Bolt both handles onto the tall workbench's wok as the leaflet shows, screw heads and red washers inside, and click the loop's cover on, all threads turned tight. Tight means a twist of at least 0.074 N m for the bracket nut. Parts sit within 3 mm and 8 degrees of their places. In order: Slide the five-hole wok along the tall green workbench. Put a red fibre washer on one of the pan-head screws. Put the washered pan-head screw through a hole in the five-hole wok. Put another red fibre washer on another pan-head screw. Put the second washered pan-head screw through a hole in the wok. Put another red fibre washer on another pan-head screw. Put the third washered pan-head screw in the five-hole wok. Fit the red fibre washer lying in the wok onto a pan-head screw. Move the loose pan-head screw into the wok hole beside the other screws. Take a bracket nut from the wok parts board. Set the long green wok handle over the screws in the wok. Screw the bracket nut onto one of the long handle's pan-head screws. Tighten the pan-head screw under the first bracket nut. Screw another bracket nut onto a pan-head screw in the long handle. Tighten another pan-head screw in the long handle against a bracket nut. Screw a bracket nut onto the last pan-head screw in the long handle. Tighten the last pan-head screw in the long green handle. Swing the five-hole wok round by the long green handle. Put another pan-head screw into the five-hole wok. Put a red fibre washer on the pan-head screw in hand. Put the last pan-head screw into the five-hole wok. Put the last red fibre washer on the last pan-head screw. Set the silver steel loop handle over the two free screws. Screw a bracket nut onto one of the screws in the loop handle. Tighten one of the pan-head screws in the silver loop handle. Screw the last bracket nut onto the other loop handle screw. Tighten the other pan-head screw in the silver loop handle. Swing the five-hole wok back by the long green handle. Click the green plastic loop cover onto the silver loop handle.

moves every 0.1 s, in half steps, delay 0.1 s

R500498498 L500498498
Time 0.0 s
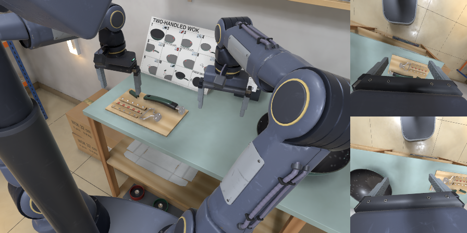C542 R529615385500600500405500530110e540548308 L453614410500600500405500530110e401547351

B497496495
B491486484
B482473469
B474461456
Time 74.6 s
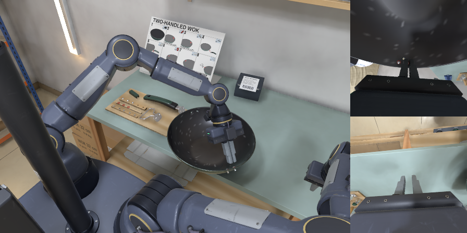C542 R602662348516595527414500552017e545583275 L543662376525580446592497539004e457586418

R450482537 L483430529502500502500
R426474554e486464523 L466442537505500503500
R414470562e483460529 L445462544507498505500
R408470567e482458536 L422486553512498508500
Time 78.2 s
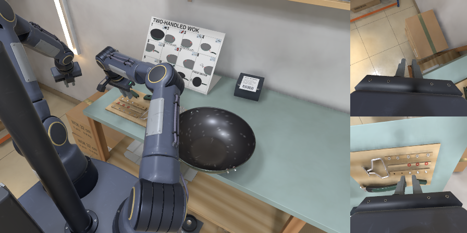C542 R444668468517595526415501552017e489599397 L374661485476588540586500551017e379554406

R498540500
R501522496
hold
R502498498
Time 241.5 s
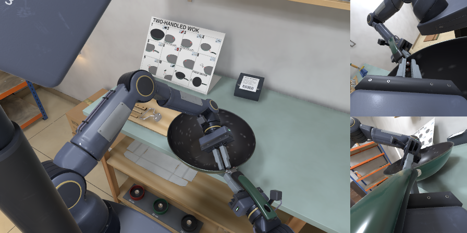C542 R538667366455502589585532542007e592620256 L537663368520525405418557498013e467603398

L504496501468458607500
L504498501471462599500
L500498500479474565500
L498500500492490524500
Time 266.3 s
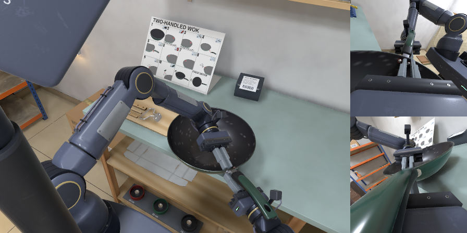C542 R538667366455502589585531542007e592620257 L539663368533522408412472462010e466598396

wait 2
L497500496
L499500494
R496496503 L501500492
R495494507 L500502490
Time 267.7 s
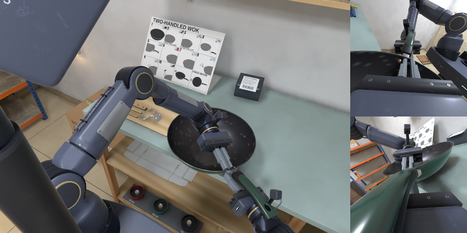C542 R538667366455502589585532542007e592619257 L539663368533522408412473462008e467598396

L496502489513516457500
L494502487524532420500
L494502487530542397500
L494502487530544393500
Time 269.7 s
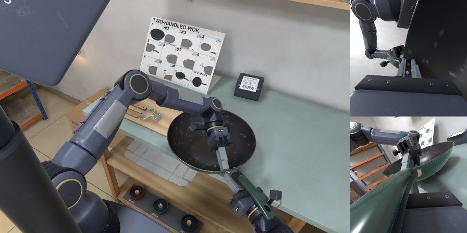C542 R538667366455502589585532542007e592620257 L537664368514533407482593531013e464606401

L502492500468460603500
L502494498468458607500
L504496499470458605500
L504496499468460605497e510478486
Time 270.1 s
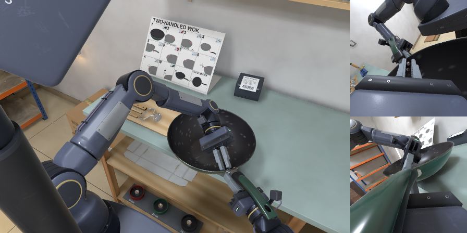C542 R538667366455502589585532542007e592620256 L537663368520524405418557497013e465604399

L504498501468460605500
L502498502471462599500
L500498502481474562500
L498498500492490526500
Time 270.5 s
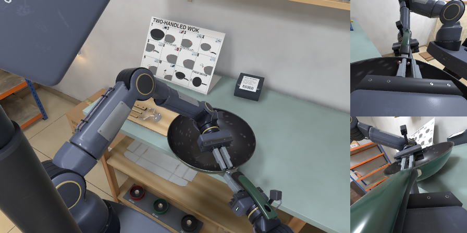C542 R538667366455502589585532542007e592620257 L539663368531522407407484466013e467599396

hold
hold
hold
hold
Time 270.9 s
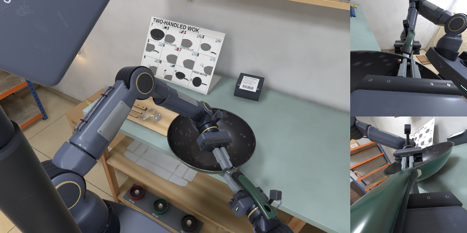C542 R538667366455502589585532542007e592620257 L539663368532522408412472462010e467598396

hold
hold
hold
hold
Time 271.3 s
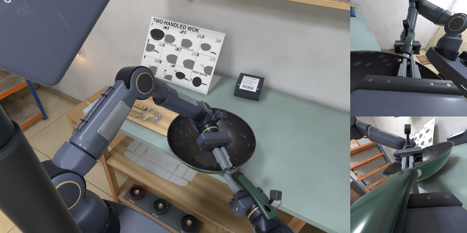C542 R538667366455502589585532542007e592620257 L539663368532522408412473462010e467598396

L500500498
L499500496
R496496503 L501502492
R495494507 L500502490
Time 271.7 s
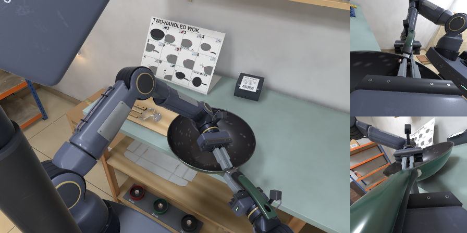C542 R538667366455502589585532542007e592620257 L539663368532522408412473462010e467598396

L500502490
L500502490500500500496
hold
hold
hold
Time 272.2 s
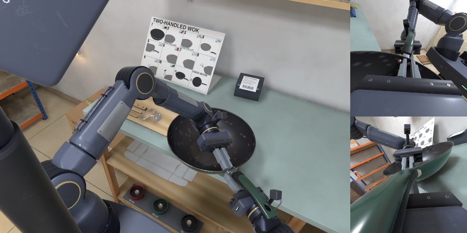C542 R538667366455502589585532542007e592619257 L539663368533522408412473462010e467598396

hold
hold
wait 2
R493494507496494513500
R493494505492488526500
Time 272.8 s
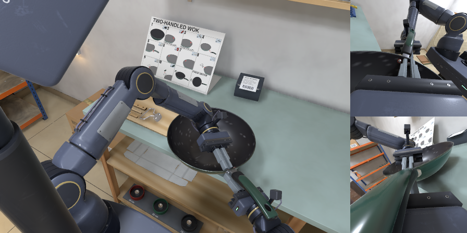C542 R538667366455502589585532542007e592619257 L539663368533522408412473462008e467598396

R493494505490486532500
R493494505490488532500
R493494507494492521500
R493494507499498506500 L500502488499502496500
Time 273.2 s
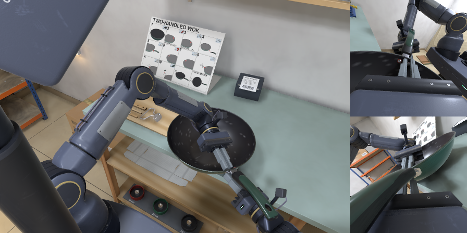C542 R538667366447499585573550546007e592615263 L539663368533522408412473462008e467598396

R495494507504504489500 L498502488505508483500
R495496507508510476500 L498502488510514466500
R495496507510512468500 L498502488513518457500
R495496507512512467500 L498502488511518457500
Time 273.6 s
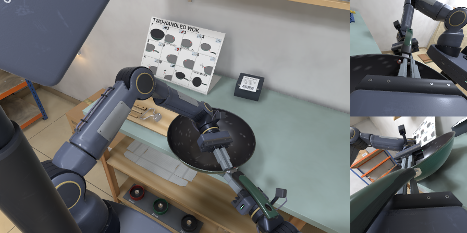C542 R538667366449499586576546545007e592616262 L539663368531522408408485465008e467599396

R495496507509508480500 L498500488507512472500
R493494507503502493500
R493494505496496511500 L500500488
R493494505492490526500
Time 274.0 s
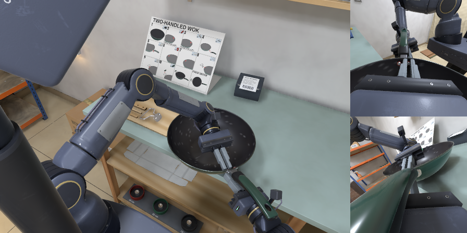C542 R538667366454502589585532543007e592619257 L539663368528522407404505472008e467601397

R493494505490488532500
R493494505490488532500
R493494507494492521500
R493494507499498506500 L500500488499502496500
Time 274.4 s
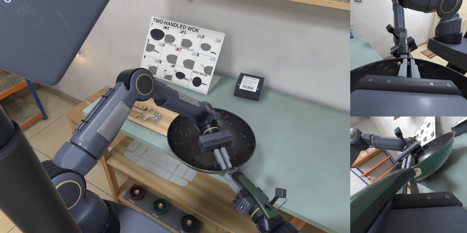C542 R538667366448499585573551546007e592615263 L539663368528522407404505472008e467601397

R495494507504504489500 L498500488505508481500
R495496507510510476500 L498500488508514466500
R495496507512512467500 L496500487511518457500
R495496507510512468500 L496500487511518457500
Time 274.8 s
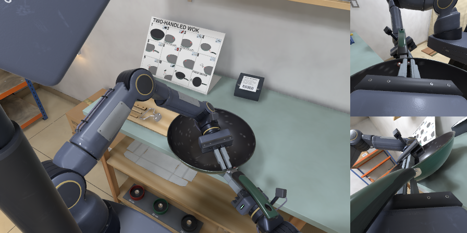C542 R538667366449499586576546545007e592616262 L539663368527522406404517477008e466602398

R495496507508508478500 L498500488507512470500
R495494507503502493500
R495494507498496511500
R495494507492490526500
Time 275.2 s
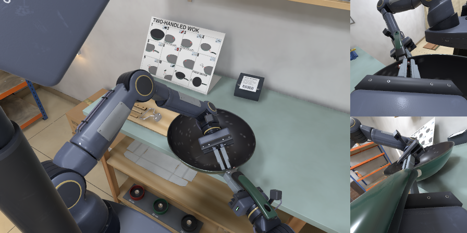C542 R538667366454502589584532543007e592618258 L538663368524523406408537486008e466603398

R493494505490488532500
R493494505490488532500
R493494507494492521500
R495494507497498507500 L498500488501502496500
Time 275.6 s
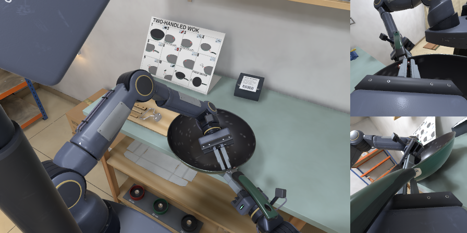C542 R538667366448498585573550546007e592615263 L538663368524523406408537486008e466603398

R495494507504506489500 L498500488505508481500
R496496509510510474500e500518476 L496500489508514466500
R497496509512512467500 L496500489513518457500
R497496509510512468500 L496500489513518457500
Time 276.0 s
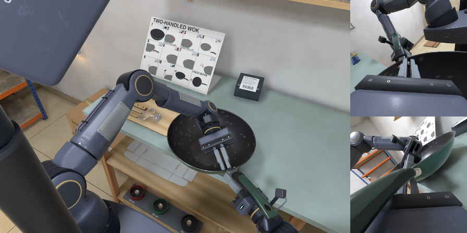C542 R538667366449499586576546545007e592616262 L538663368522524405412547491008e466604399

R497494507507508481500 L498500488507512472500
L498500488502506487500
R495494505498496511500
R495494505492490526500
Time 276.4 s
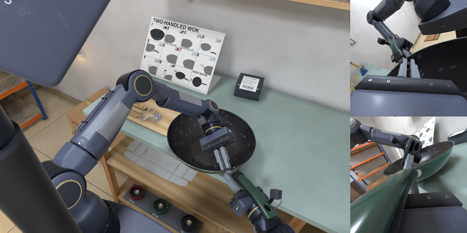C542 R538667366454502589585532543007e592619257 L538664368520526406423564501008e466604399

R495494505490488532500
R493494505490488532500 L498500488
R495494507494492521500
R495494507
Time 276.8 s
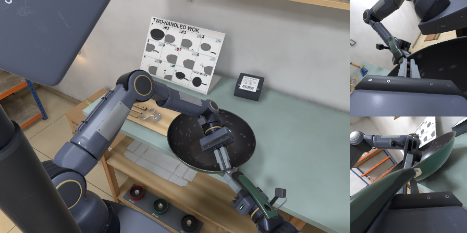C542 R538667366447499585573550546007e592615263 L538664368520526406424564501008e466604399

hold
hold
R495494507504506489500 L496500489503510483500
R497496507510510474500 L496502489508516466500
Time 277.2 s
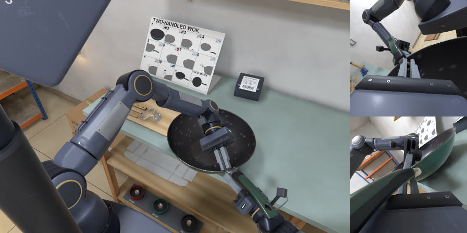C542 R538667366446498584571553546007e592615264 L538664368520526406424565501008e466604399

R497496507512512467500 L496502489512520455500
R497496507511512470500 L496502489511518457500
R497494507509508480500 L498502488507512472500
hold
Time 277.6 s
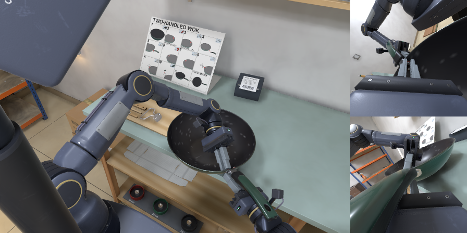C542 R538667366453502588583535543007e592618258 L538664368517529406444581514009e465605400

R495494507498496511500 L498500488
R495494505492492526500
R495494505490488532500
R495494507490488532500
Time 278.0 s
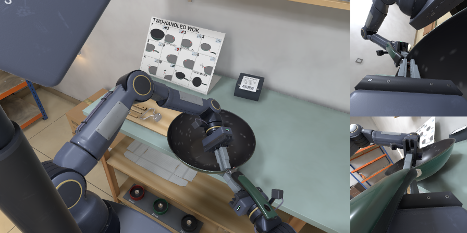C542 R538667366451501587580540544007e592617260 L538664368517529406448584517008e465605400

R495494507494492521500
R495494507497498507500 L496500489499504496500
R497494507504504489500 L496502489505510481500
R497496509510510476500 L496502489508516466500
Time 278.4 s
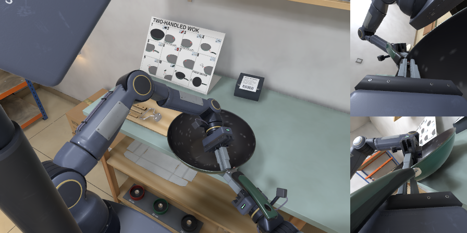C542 R538667366447498585571553546007e592615264 L538664368517529406448584517008e465605400

R497496509512514467500 L496504489511518457500
R497496507510514468500 L496504489511518457500
R497494507506508479500 L498504488509512472500
R497494507503502493500 L498502488
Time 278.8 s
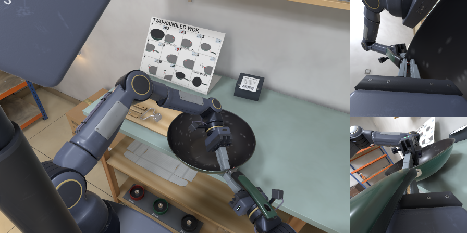C542 R538667366453501588583535543007e592618258 L537664368515532407474592528008e464606400

R497494507498496511500
R495494505494490525500
R495494505490488532500
R495494505490488532500
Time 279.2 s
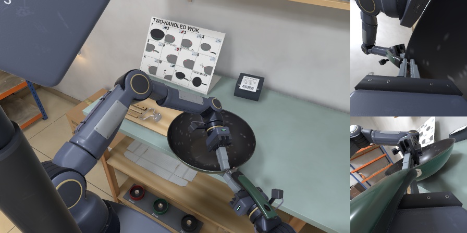C542 R538667366451501587580540545007e592617260 L537664368515534407479593530008e464605400

R495494507494492521500
R497494507499498506500 L496502489499504496500
R497494507504504489500 L496504489503510483500
R497496509508510476500 L496504489508516468500
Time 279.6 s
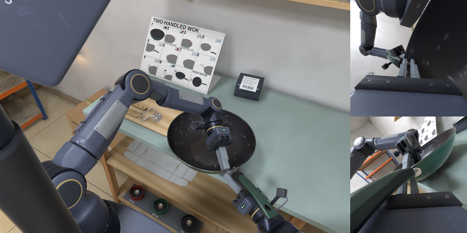C542 R538667366446497584571553547007e593615264 L537664368515534407480593530008e464605400

R497496509512514467500e498526468 L496506489513518459500
R497496507512512467500e497532470 L496506489511518459500
R497494507508508478500 L498504488507512472500
R497494507503502493500 L498504490
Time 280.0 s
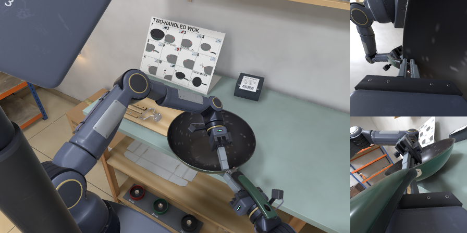C542 R538667366453501588583535544007e592618258 L537665368515537408507592538008e463606401

R497494507498496513500
R495494507492492526500
R495494505490488532500
R495494505489488530500
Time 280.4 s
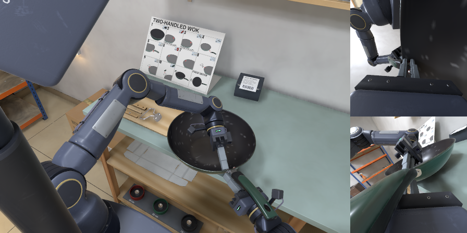C542 R538667366451500587580540544007e592617260 L537665368515537408511591539008e462606401

R495494507494492521500
L496504489
hold
hold
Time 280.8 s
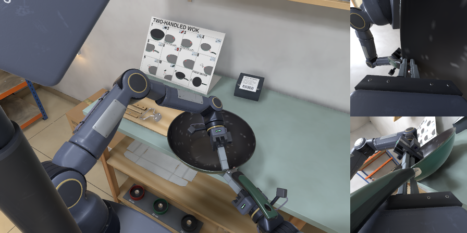C542 R538667366447497584571553546007e593615264 L537665368515537408511591539008e462606401

R496496503 L496504489500502500505
R498498500 L496502489499500506500
R500498498 L495498495487486543500
L492494499476472582500
L494492501469462601500
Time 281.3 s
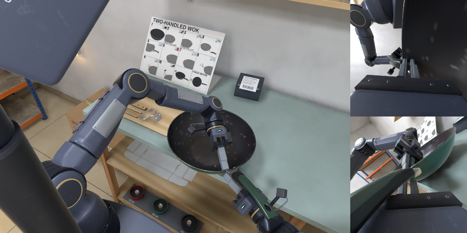C542 R538667366447497584571554547007e593615264 L537665368515536408500593536012e463606401

R498498500 L498490500468460605500
L502492498468460605500
L504494497468458607500
L504496501468458605500
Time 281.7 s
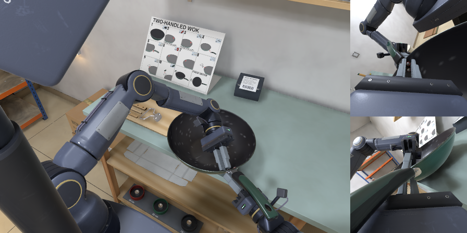C542 R538667366446497584570554546007e593615264 L537663368518526405430571506013e466605399

L502496502468460603497
L502498502468460605500
L504498501471462599500
L502498500481474564500
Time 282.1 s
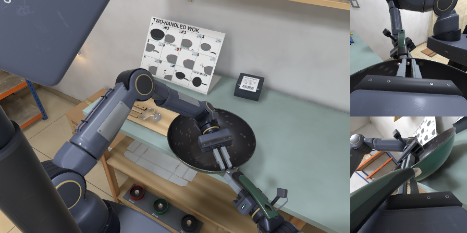C542 R538667366446497584570554546007e593615264 L538663368528522406404502472010e466601397

hold
L496498501499498504500
hold
hold
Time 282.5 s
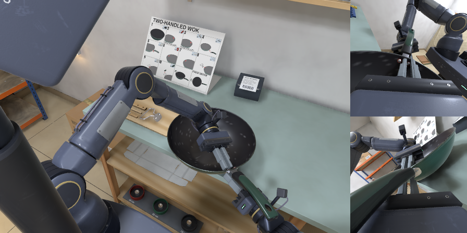C542 R538667366446497584570554546007e593615264 L539663368533522408412472462010e466598396

L498500498
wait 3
L498498498
L499500496
R496496503 L501502492
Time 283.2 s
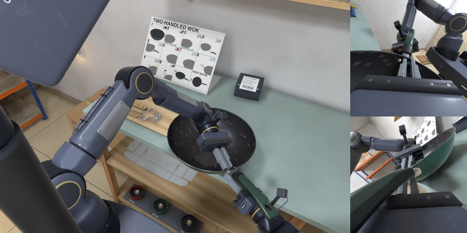C542 R538667366446497584570554546007e593615264 L539663368533522408412473462010e466598396

R495494507 L502502489
L500502490
L500502490500500500496
R493494507
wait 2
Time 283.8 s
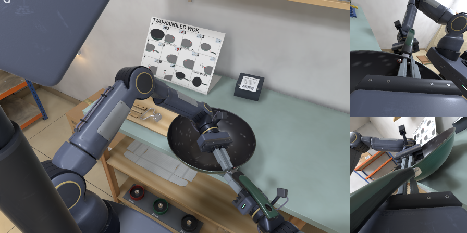C542 R538667366447497584571554546007e593615264 L539663368533522408412473462010e467598396

hold
L500502490500502500504
hold
hold
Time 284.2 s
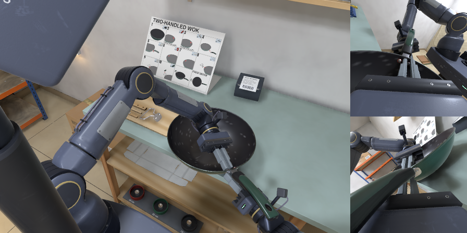C542 R538667366447497585571554546007e593615264 L539663368533523408412473462009e467598396

hold
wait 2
R495494507506504487500 L500502490505508481500
R495496507510510474500 L498502488510514464500
R495496507512514465500 L498502488512518455500
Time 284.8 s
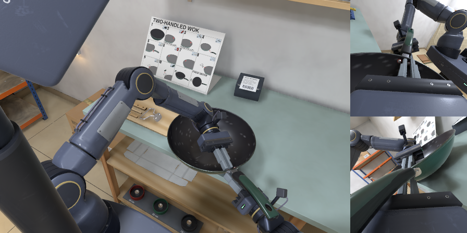C542 R538667366448499586574549546007e592615263 L539663368531522408409481464009e467599396

R493496507510512468500 L498500488511516457500
R493496507508508478500 L498500488507512472500
R493494507503502493500
R493494505498494513500
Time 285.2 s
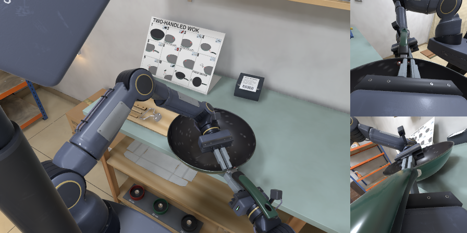C542 R538667366455502589585532542007e592618257 L539663368528522407404505472008e466601398

R493494505492490526500
R491494506490488532500
R491494506489488530500
R493494505494490521500
